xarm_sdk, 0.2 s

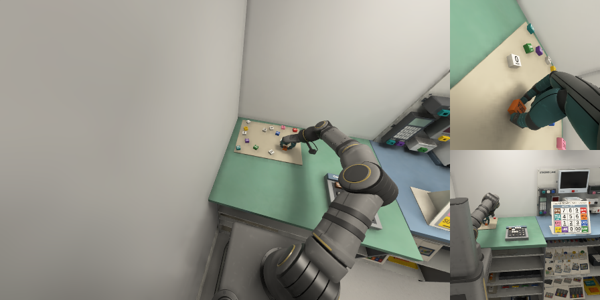R 611 -1 24, 21 -3 -98, 15 99 0, 9, tips 12 24 105, 13 55 106, 5 36 62. Base. Camera 14 178 638, 62 17 -77, 26 -97 0
arm.set_servo_cartesian([611.4, -1.0, 24.4, 180.0, 12.0, 171.6])
arm.set_gripper_position(96)
arm.move_thumb(12.4, 24.1, 104.7)
arm.move_index(12.5, 55.1, 105.8)
arm.move_middle(5.2, 36.4, 62.3)
base.move(0.0, 0.0, 0.0)

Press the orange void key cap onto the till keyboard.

arm.set_servo_cartesian([611.7, -1.7, 32.9, 180.0, 12.0, 171.6])
arm.set_gripper_position(0)
arm.move_thumb(14.4, 41.1, 97.8)
arm.move_index(15.5, 38.1, 98.8)
arm.move_middle(5.2, 36.4, 60.3)
